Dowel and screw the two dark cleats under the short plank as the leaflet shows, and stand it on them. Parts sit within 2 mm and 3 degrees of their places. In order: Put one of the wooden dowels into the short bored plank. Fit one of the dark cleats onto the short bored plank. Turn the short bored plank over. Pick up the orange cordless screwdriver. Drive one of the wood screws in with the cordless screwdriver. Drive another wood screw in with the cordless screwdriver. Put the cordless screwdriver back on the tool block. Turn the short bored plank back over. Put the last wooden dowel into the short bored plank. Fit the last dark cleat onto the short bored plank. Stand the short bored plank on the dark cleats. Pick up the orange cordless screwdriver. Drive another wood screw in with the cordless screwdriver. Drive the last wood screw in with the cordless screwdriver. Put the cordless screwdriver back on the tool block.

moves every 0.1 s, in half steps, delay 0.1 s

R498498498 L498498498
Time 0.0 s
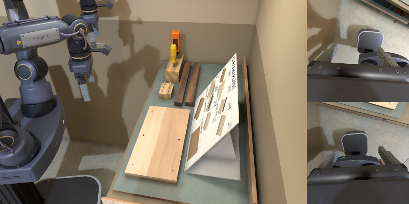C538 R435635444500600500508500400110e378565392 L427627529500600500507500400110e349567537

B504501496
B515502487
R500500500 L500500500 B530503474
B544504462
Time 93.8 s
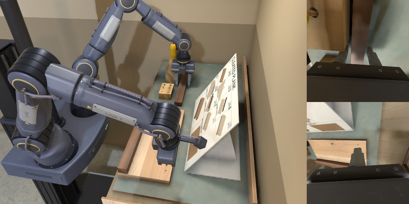C538 R505662385507595530480531407000e429575378 L526694534500600500598500478050e465586535

hold
L498498500500500500460
L498498498500500500460
L498498498500500500460
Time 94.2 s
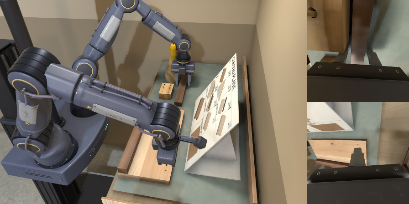C538 R505661385507595530480531407000e429575378 L526695534500600500598500478049e465586535

L498498500500500500460
L498498500500500500490
L498498500500500500490
L498498500500500500490
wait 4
L498484500
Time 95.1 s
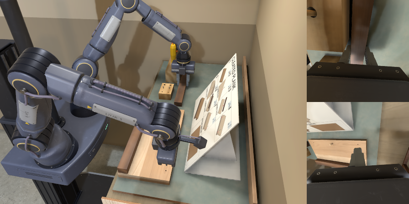C538 R505662385507595530480531407000e429575378 L526695534500600500598500478036e465586535

L498468500
L498446498
R498498500 L498430496
L498430482
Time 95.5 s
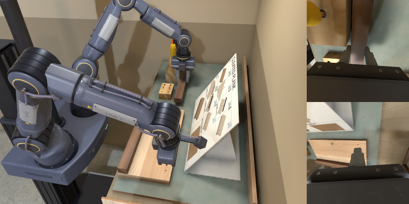C538 R505661385507595530480531407000e429575378 L526687534500600500598500478036e463584535

L498444460
L495468428
L493484402
L487494387
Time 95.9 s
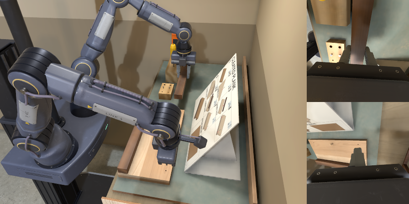C538 R505661386507595530480531407000e429576378 L525678523500600500598500478036e458579532

L483496385e509496471
L479496386
L475496384
L473498384
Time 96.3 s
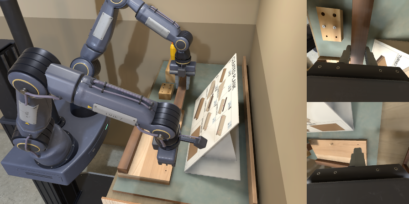C538 R505661385507595530480531407000e429576378 L522677500500600500598500478036e460578525

L470498382
L469498384
L467496389
L467496387
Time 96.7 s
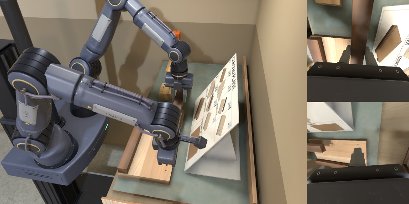C538 R505661385507595530480531407000e429575378 L516678475500600500598500478036e462577516

L467496389e517506448
L465498385498500500500
L467498389
L472500396
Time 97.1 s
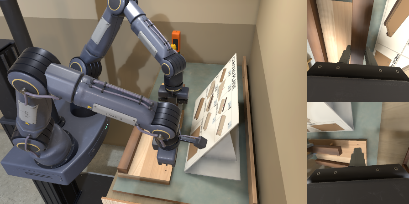C538 R505661385507595530480531407000e429575378 L509677452500600500598500479036e465578504

L475502406
L479508426
L485512447
L491512467
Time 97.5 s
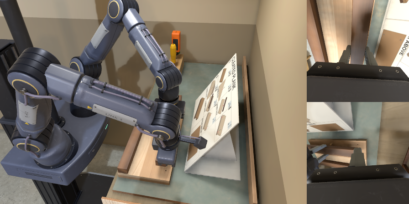C538 R505662385507595530480531407000e429575378 L505679433499600500598500479036e467581491

L496508480
L497504492
hold
hold
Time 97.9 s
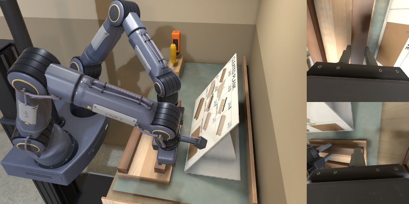C538 R505661385507595530480531407000e429575378 L504681429500600500598500478036e468583487

L498496502
hold
hold
L498496502
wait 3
L502498502
L506498501502498498500
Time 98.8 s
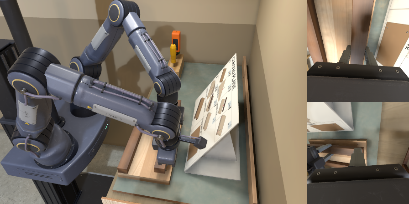C538 R505661385507595530480531407000e429575378 L504681429500600499598500478036e467582487

L508500501
L510500499
L510500499
L508502499
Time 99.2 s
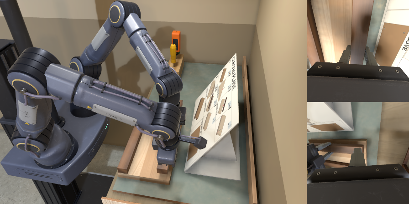C538 R505661385507595530480531407000e429575378 L506681429500600500598500479036e468583486

L504504500
L502508500
L500508502
L498508502
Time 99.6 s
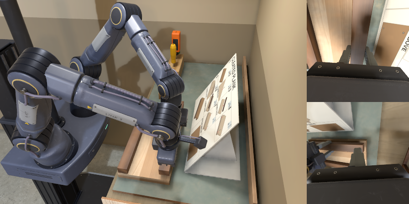C538 R505661385507595530480531407000e429575378 L507683429500600500598500479036e469584485

L498508502e510510501
L498510502
L498512502
L498514502
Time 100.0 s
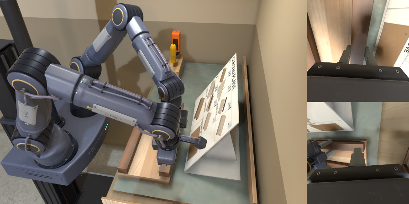C538 R505661385507595530480531407000e429575378 L507685429500600500598500479036e470586485

L498516502
L498518502
L498522502
L498524504
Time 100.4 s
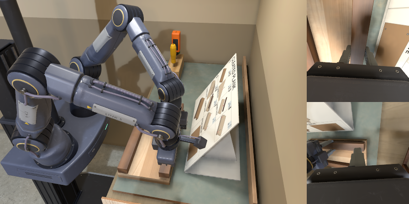C538 R505661385507595530480531407000e429575378 L507686429500600500598500479036e471586485

L498526504
L498526504
L498528504
L498530504
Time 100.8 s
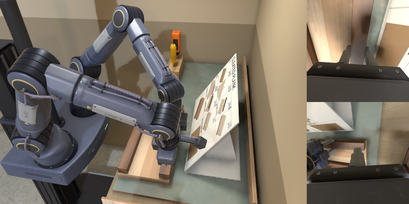C538 R505661385507595530480531407000e429575378 L507688429500600500598500479036e471587484

L498532504
L498532504
hold
hold
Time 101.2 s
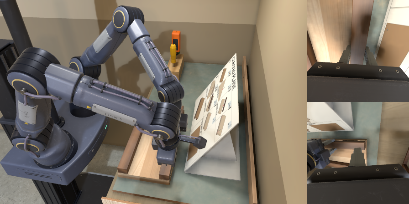C538 R505661385507595530480531407000e429576378 L507689429500600500598500479036e472587484

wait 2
R498502500 L498526502500500500516
R490514499 L498522502
R480532496 L498514502
R465554491 L498506502
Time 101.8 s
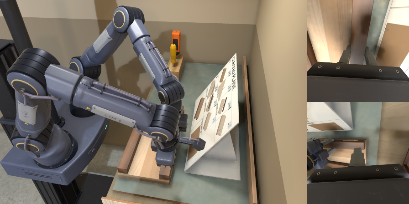C538 R504664385507595530480531407000e429576378 L507690429500600500598500479041e472587484

R453568491 L498488502
R453562493 L496486502
R467546495 L496492502
R482526498 L498488502
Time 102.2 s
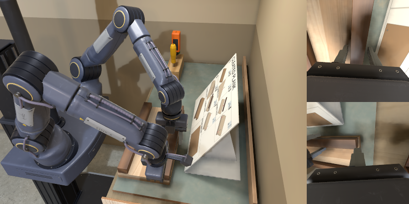C538 R496677383507595530480531407000e428576376 L507689429500600500598500479052e471587484

L500476504500502500500
L501456512500506498500
L503444526498514498460
L507454552494534497460
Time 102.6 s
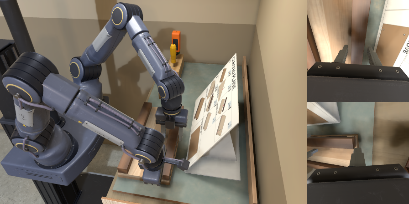C538 R494679383507595530480531407000e428576375 L507683430501600500597499476052e470585486

L513474575489554495460
L517490591487570491500
L516498601485578491460
L514500603485580491467e495502611
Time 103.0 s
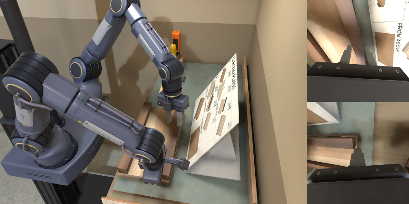C538 R494679383507595530480531407000e428576375 L511678446504600491580492440026e467580502

L516502603485582489500e493510609
L516502601485582489500
L514502603485582491500
L512500599487578491500
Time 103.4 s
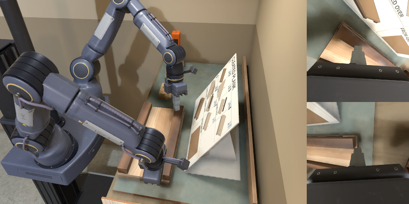C538 R494679383507595530480531407000e428576375 L514678467502598478533479408000e465581525

L511502595487576491500
L509502575489560493500
L505502550493542495500
L502500524498522496500
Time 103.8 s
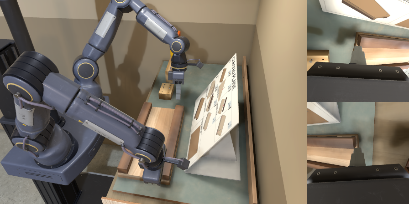C538 R494679383507595530480531407000e428576375 L517679485495595470486470406000e462585539

hold
L498498500500500500500
hold
R498504500 L498502500
R498524500 L498524498
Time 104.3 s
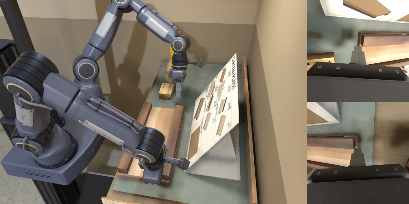C538 R495679383507595530480531407000e428576375 L517679486494595470480469407000e462586541

R498546502500500502500 L495548494
R498564504 L495566492
R498566504 L495566492e535536505
R499550510 L495550488500500500500e528530503
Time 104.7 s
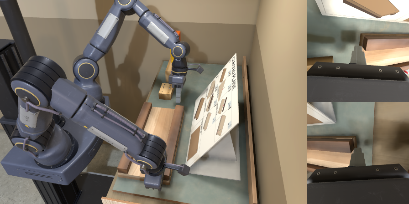C538 R495687383506595530480531407000e433579374 L517687485494595470480469407000e466589541

R500530516 L494528482e522518496
R502510522 L494510478e513506489
R502500522 L492502479500500500500e509502489
R504488522500500500500 L492490479
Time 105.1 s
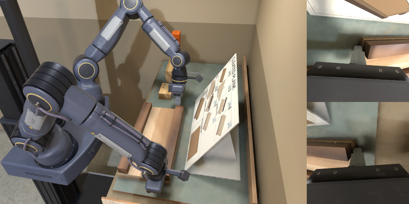C538 R495695386506595530480531407000e437582374 L516695483494595470480470407000e470593541

R504476522502500502500 L492478477498502502500
R502454524504498504500 L492456477497502506500
R502434524507498505500 L494436476495500509500
R504418524509500507500 L496420476495500509500
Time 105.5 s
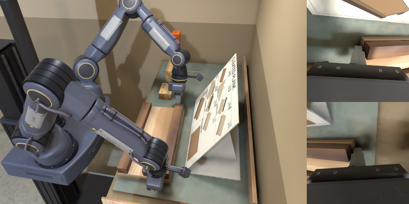C538 R495692386504596527479528406000e436580376 L516691483492596473481472406000e469591539

R504412524511500509500 L496414476495500511500
R504408524511500509500 L496410476495500513500
R504408524511500507500 L496410476493502513500
R504408524 L496408476493502507500
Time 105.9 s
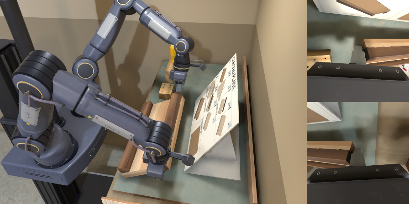C538 R495676386498596529477527407000e431577378 L516676483486596475483473405000e465587538

R504410524508500497500 L496410476492500499500
R502426524504500483500 L494424476489500487500
R503440526501500472500 L496438476486500475500
R503460526500500462500 L494460476482502464500
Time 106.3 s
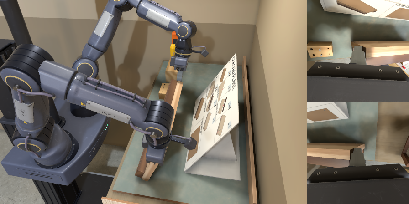C538 R496660386500596528477527406000e423573379 L517660483488596475482473405000e459582537

R503474526500498454500 L494474478482502458500
R502486524497498448500 L492486477481502452500
R500494524495498446500 L492492477481502450500
R494504525498496456500 L484504479484504457500
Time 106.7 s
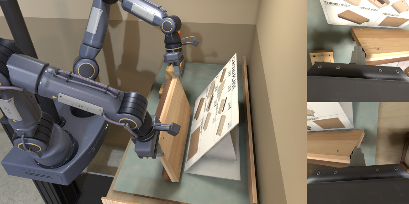C538 R496656386528593522485527405000e408568379 L517656483516593468474473407000e443574538

R483514528501496468500 L474512480487504469500
R459516532 L448516485
R431516539506496495500 L423516491
R416524542509496509500 L409524495495506511500
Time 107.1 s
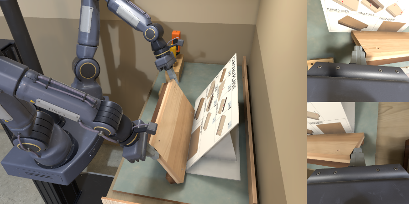C538 R492660387549586517491525403000e397567378 L513660484537586464468475409000e431570537

R418540542512496523500 L411538495498504524500
R428554541513496531500 L419552494499504534500
R435562538515496535500 L427562491500504538500
R449570537516498537500 L441570488500504538500e568526534
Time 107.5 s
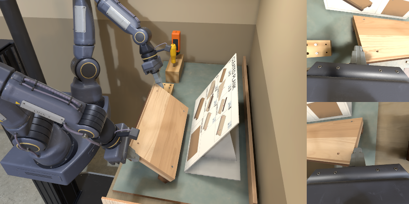C538 R475667390538590519488526404000e391567378 L497667487526590466471474408000e424568535

R465570532515498535500 L456570484501504536500e584536538
R483562530513498529500 L474564480499502532500
R494554525512498523500 L484556477499502526500
R498538524512498517500 L490542477496502520500
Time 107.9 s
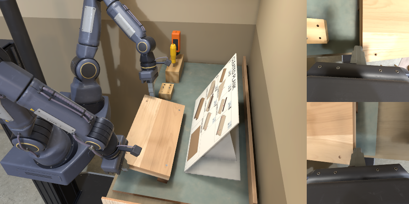C538 R467682392516596524481527406000e404568377 L488681489504596471477473407000e438573540

R498528522513498513500 L490532481496502517500
R497512512511498507500 L495516488
R496502500 L498506500492500505500
R495496492 L501502508
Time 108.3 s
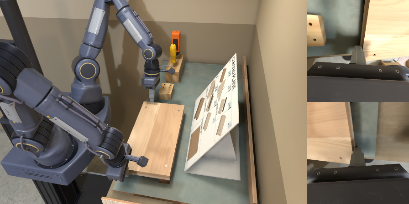C538 R466689392507596527479528406000e414570376 L487688489494596473479472406000e447578542

R495496486 L504500516
R495498488 L501498512
R497498494
hold
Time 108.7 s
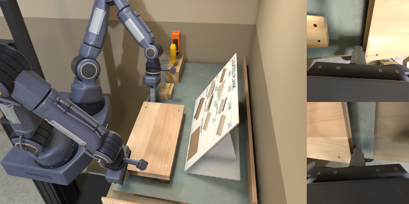C538 R465688391506595530480530407000e413571375 L488688492493595470480469407000e447578544

hold
R498480498 L498480502
R498458498 L501460506500498500540
R495428494 L506436518502490500540
